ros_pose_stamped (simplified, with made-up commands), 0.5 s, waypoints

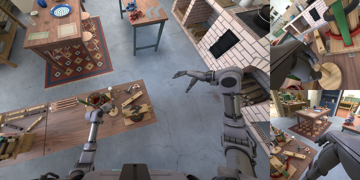R 461 -292 459, -25 42 -87, 86 52 0, 96, tips 15 -12 123, 26 105 124, 5 106 125, -16 106 122, -40 102 103. L 352 228 101, 3 -4 -100, -71 71 -6, 28, tips 15 -25 125, 22 -69 125, 5 -69 125, -11 -40 66, -27 -38 59. Base. Head 0 69. Camera 216 0 981, 36 0 -93, 0 -100 0
right_pose: {position: {x: 0.4611, y: -0.2915, z: 0.4586}, orientation: {x: -0.477, y: -0.842, z: -0.123, w: 0.221}}
right_gripper: {position: 0.0960}
right_thumb: {thumb_x: 0.0151, thumb_y: -0.0121, thumb_z: 0.1231}
right_index: {index_x: 0.0259, index_y: 0.1054, index_z: 0.1244}
right_middle: {middle_x: 0.0050, middle_y: 0.1063, middle_z: 0.1253}
right_ring: {ring_x: -0.0161, ring_y: 0.1062, ring_z: 0.1217}
right_little: {little_x: -0.0397, little_y: 0.1020, little_z: 0.1032}
left_pose: {position: {x: 0.3524, y: 0.2280, z: 0.1008}, orientation: {x: -0.383, y: 0.923, z: -0.027, w: 0.008}}
left_gripper: {position: 0.0284}
left_thumb: {thumb_x: 0.0148, thumb_y: -0.0253, thumb_z: 0.1247}
left_index: {index_x: 0.0224, index_y: -0.0687, index_z: 0.1254}
left_middle: {middle_x: 0.0050, middle_y: -0.0686, middle_z: 0.1254}
left_ring: {ring_x: -0.0113, ring_y: -0.0399, ring_z: 0.0660}
left_little: {little_x: -0.0271, little_y: -0.0376, little_z: 0.0591}
base: {forward: 0.0000, left: 0.0000, turn_left: 0.000}
head: {pan: 0.001, tilt: 1.199}

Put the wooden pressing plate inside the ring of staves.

right_pose: {position: {x: 0.4609, y: -0.2914, z: 0.4585}, orientation: {x: -0.477, y: -0.842, z: -0.123, w: 0.221}}
right_thumb: {thumb_x: 0.0150, thumb_y: -0.0120, thumb_z: 0.1231}
left_pose: {position: {x: 0.3523, y: 0.2285, z: 0.0893}, orientation: {x: -0.383, y: 0.923, z: -0.027, w: 0.008}}
left_gripper: {position: 0.0023}
left_thumb: {thumb_x: 0.0148, thumb_y: -0.0305, thumb_z: 0.1248}
left_index: {index_x: 0.0220, index_y: -0.0632, index_z: 0.1255}
left_middle: {middle_x: 0.0050, middle_y: -0.0588, middle_z: 0.1255}
left_ring: {ring_x: -0.0113, ring_y: -0.0399, ring_z: 0.0661}
left_little: {little_x: -0.0273, little_y: -0.0378, little_z: 0.0593}
base: {forward: 0.0000, left: 0.0002, turn_left: 0.000}
